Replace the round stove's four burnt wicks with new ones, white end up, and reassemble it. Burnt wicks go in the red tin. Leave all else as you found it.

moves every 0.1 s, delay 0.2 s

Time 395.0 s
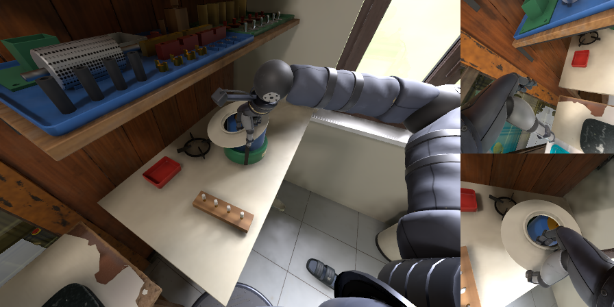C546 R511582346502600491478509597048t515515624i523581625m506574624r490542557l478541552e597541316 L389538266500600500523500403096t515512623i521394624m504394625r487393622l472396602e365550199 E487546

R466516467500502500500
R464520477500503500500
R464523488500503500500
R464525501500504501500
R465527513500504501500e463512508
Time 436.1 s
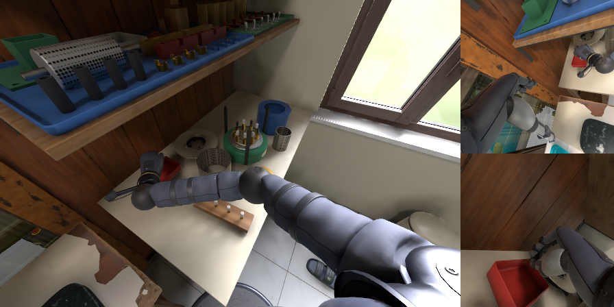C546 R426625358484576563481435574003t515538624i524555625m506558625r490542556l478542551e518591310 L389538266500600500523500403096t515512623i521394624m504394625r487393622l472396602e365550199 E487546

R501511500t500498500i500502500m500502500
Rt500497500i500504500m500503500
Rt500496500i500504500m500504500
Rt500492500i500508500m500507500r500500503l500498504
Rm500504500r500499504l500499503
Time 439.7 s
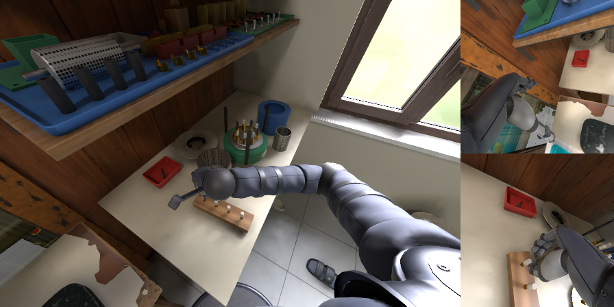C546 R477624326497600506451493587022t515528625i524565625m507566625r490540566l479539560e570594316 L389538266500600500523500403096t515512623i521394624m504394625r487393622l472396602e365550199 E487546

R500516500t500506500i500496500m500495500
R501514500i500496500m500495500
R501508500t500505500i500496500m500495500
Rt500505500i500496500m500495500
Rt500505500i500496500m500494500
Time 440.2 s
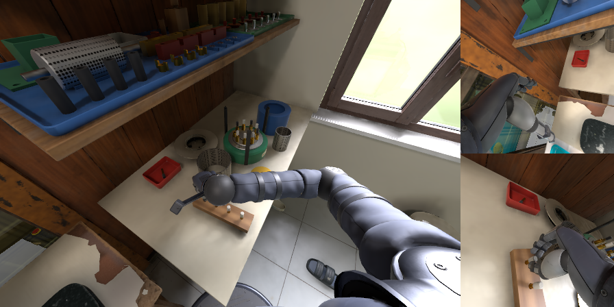C546 R477631326497600506451493587013t515533625i524561625m507561625r490540566l479539560e571596314 L389538266500600500523500403096t515512623i521394624m504394625r487393622l472396602e365550199 E487546

Ri499495500m500494500
Rt500504499i499499500m500498499
R500500500t500510497i499497499m499497498r500500499l500500498
Rt501515494i499495497m499495496r500500497l501500497
Rt501515494i499493497m499494496
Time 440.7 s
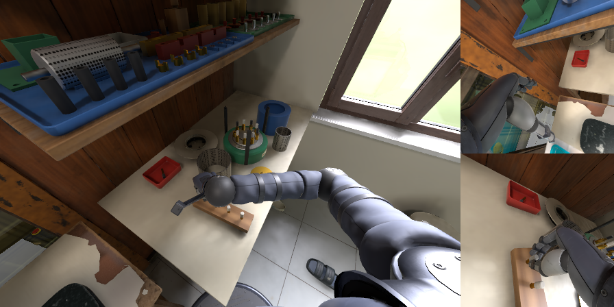C546 R477631326497600506451493587006t515536625i524557626m507555626r490540566l479539560e571597314 L389538266500600500523500403096t515512623i521394624m504394625r487393622l472396602e365550199 E487546

R500499500t501515495i498491497m500493497r500500497l501501497
R500492500t501513495m500494498r500500497e499494504
R500484500m500496499l500500498
R501475502499499500500i498490496r500500497l500500498
R502467505498498499500
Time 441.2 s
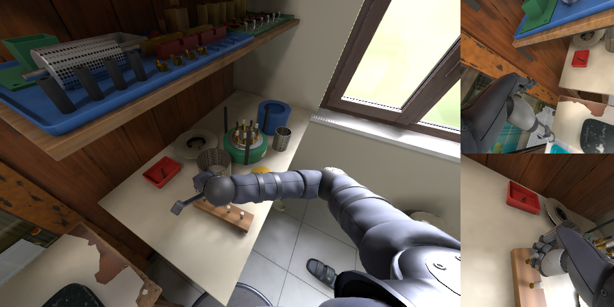C546 R477630326497600506451493587001t515540624i524559626m506553624r490540562l479540555e571596315 L389538266500600500523500403096t515512623i521394624m504394625r487393622l472396602e365550199 E487546

R507461513498496499500m500497499r500500497l500501498
R511458523499494499500e513470512
R514460531499493499500e519469510
R516464536499491500500i497490497r499501499l500501499
R517472542500489501500
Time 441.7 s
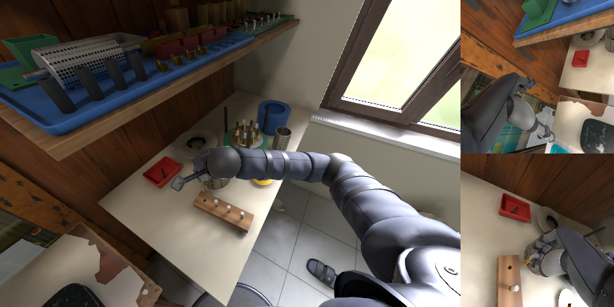C546 R481609334498600504445495583001t515540624i525558625m506553625r491540558l479540553e575582321 L389539266500600500523500403096t515512623i521394624m504394625r487393622l472396602e365550199 E487546

R518479546501487501500
R519485548501486501500m500498499r500501499l500501499
R519489550501487501500
R519493550501487501500
R519496550502488501500i498489496r500502499
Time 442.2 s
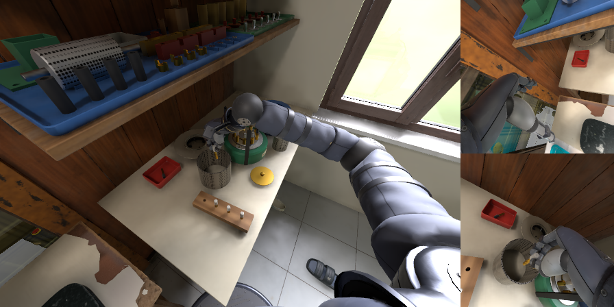C546 R489597355496600503429495570001t515540624i524559626m506553625r490541557l478542552e584574320 L389538266500600500523500403096t515512623i521394624m504394625r487393622l472396602e365550199 E487546

R519498550502490502500
R519499549501492501500
R520500548501494501500
R518501545501496501500
R514503535
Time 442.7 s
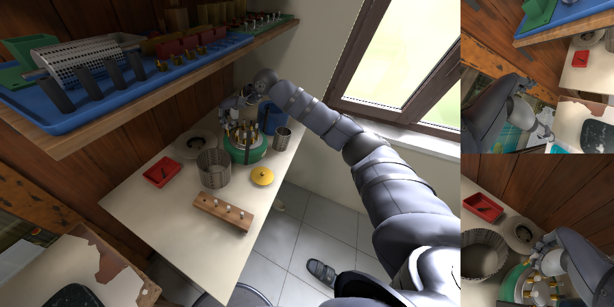C546 R501594386493600503416492553001t515540624i525558626m506553625r490543556l478542551e581570323 L389538266500600500524500403096t515512623i521394624m504394625r487393622l472396602e365550199 E487546

R510503523502499500500
R505502511
hold
hold
hold
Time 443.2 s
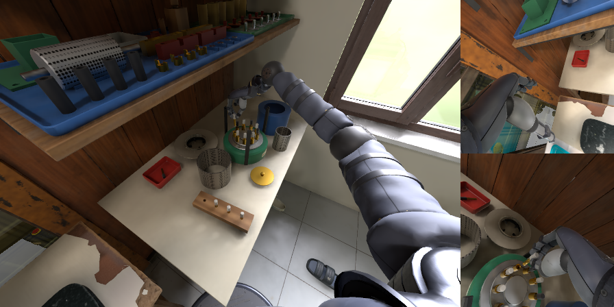C546 R507596400492600505414490550001t515540624i525558626m506553625r490543556l478542551e576569324 L389538266500600500523500403096t515512623i521394624m504394625r487393622l472396602e365550199 E487546

R501508500
R501516500500500501500t500512496i497488495m500498499
R501518500
R501515500501500501500
R500514500
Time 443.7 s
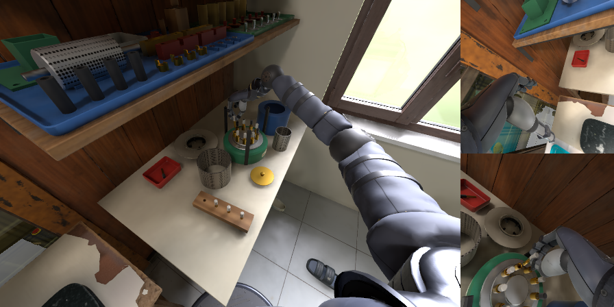C546 R507600400491599505414490550001t515539624i524558625m506553624r490543556l478542551e577572324 L389538266500600500523500403096t515512623i521394624m504394625r487393622l472396602e365550199 E487546

R500512499
R500511499e502502499
R500511500
R500510500
R500510500t502514495m500499500
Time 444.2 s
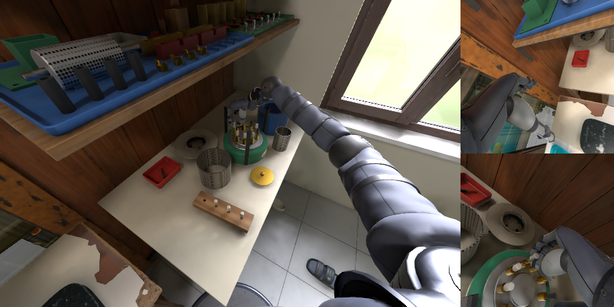C546 R507607400490599506414489550001t514539624i524557625m506553624r490543556l478542551e577574323 L389538266500600500523500403096t515512623i521394624m504394625r487393622l472396602e365550199 E487546

R500506500
hold
hold
R500501500t502510497i498492497
Rt501503499i499497499m500499500
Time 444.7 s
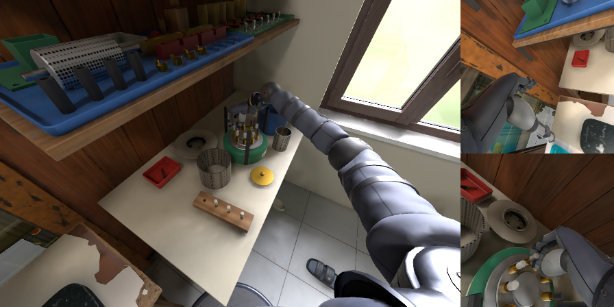C546 R507611400490599506414489550001t514539624i524557625m506553625r490543556l478542551e577576322 L389538266500600500523500403096t515512623i521394624m504394625r487393622l472396602e365550199 E487546

Rt500499500i500501500m500501500
Rt500498500i500502500m500503500
Rt500497500i500503500m500504500
R500499500t500496500i500503500m500505501
R500492500t500492500i499507500m500510501r500498504l501498503
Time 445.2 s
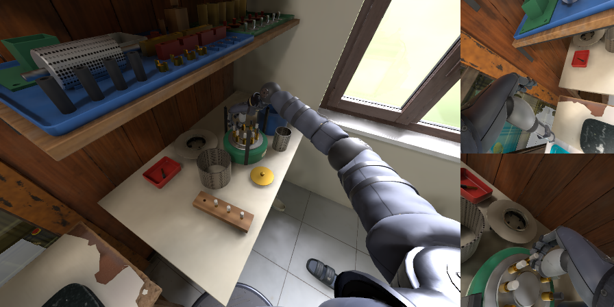C546 R507611400490599506414489550005t515537624i525560626m506554625r490543556l478542551e577576322 L389538266500600500523500403096t515512623i521394624m504394625r487393622l472396602e365550199 E487546

R500482500i499505500l500499503
R502472501500501500500i499502500r500498507l501498505
R503466502500502500500m501502500r500500504l500499503
R505471504500505501500r500500502
R505483508500508501500r500500502l500500502
